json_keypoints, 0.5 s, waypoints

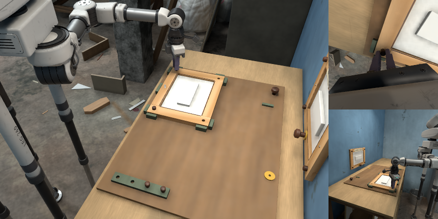R 594 359 895, 1 0 -100, 33 -94 1, 14. Base. Camera 652 -685 1594, -8 73 -68, 100 9 -2
{"arm": {"points": [592.7, 359.9, 1015.4, 588.1, 375.6, 895.3, 599.6, 343.2, 895.5]}, "base": [0.0, 0.0, 0.000]}

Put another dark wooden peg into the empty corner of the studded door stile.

{"arm": {"points": [592.7, 360.0, 1010.5, 586.1, 381.5, 890.4, 601.6, 337.8, 890.7]}, "base": [0.0, 0.1, 0.000]}
